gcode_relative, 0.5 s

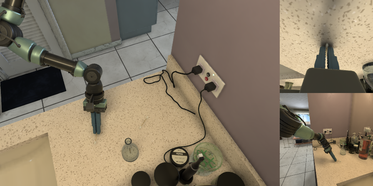R 346 -328 17, 15 -51 -85, 96 29 0, 4. Camera 635 -546 762, -22 50 -83, 92 38 -1

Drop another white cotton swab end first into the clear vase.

G91 G1 X10.9 Y-0.2 Z43.5 A9.6 B-4.5 C-8.1 S0.0
